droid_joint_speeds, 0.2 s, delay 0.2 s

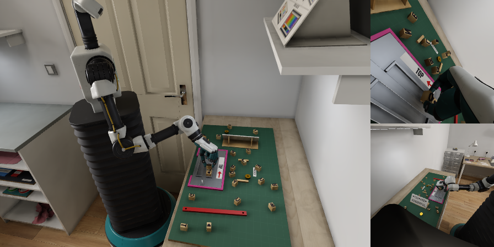R joints -1 20 103 -15 -79 28, 397 -431 56, -17 -30 -94, 87 -50 0, 10, tips 16 29 124, 16 63 125, 7 44 63, -10 43 55, -22 42 51. Torso joints 459. Base. Camera 118 -1195 789, 20 83 -52, 96 -28 -9

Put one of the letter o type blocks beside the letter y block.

[0.03, 0.01, -0.06, 0.01, 0.03, 0.00, 1.00, 0.000, 0.000, 0.000, 0.000, 0.000, 0.000, 0.000, 0.000, 0.000, 0.000, 0.000, 0.000, 0.000, 0.000, 0.000, 0.000, 0.000, 0.000, 0.00]
